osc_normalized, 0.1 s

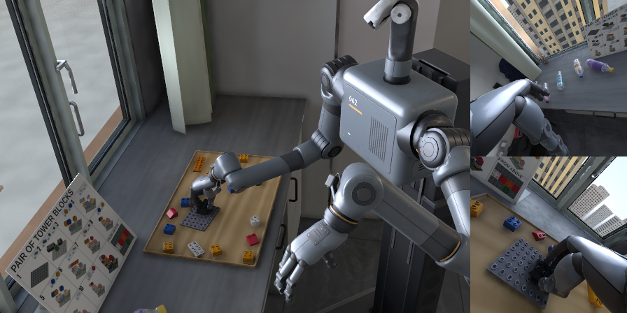R 479 -419 40, -1 -3 -100, 66 -75 2, 25, tips 17 25 123, 25 67 124, 6 67 124, -14 42 57. L 511 326 424, 0 0 -100, -100 0 0, 96, tips 17 13 122, 29 -106 123, 6 -107 125, -18 -107 121. Base. Camera 899 954 1240, -31 -76 -58, -91 42 -7

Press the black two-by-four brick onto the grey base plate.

[-0.002, -0.001, 0.013, 0.000, 0.000, 0.000, 0.79, 0.000, 0.000, 0.000, 0.000, 0.000, 0.000, 0.000, 0.000, 0.000, 0.000, 0.000, 0.000, 0.000, 0.000, 0.000, 0.000, 0.000, 0.000, -1.00, 0.000, 0.000, 0.000, 0.000, 0.000, 0.000, 0.000, 0.000, 0.000, 0.000, 0.000, 0.000, 0.000, 0.000, 0.000]
